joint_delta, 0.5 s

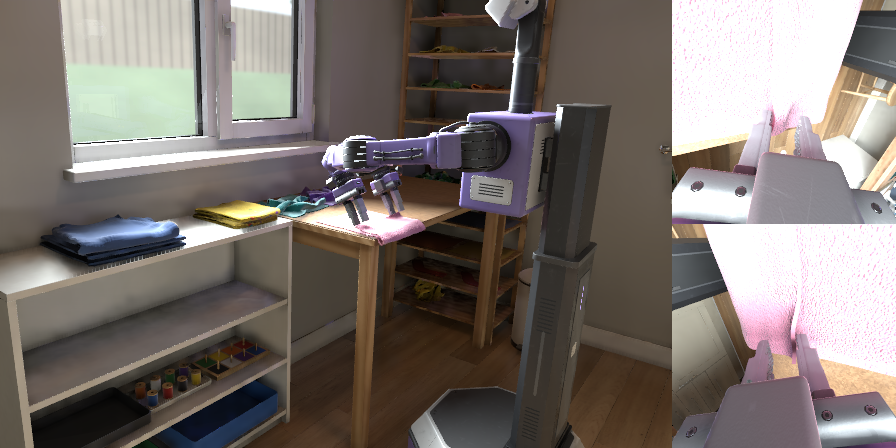R joints 75 27 95 73 -30 -133 10, 480 -127 818, -51 3 -86, 86 -4 -51, 28. L joints 83 16 84 63 -26 -127 0, 490 80 819, -51 3 -86, -86 4 51, 28. Torso joints 683. Base. Camera -434 1481 1243, 57 -78 -25, -80 -59 3

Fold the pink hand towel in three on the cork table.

R517447535395423499440513 L510440533373430498434514 B500500500
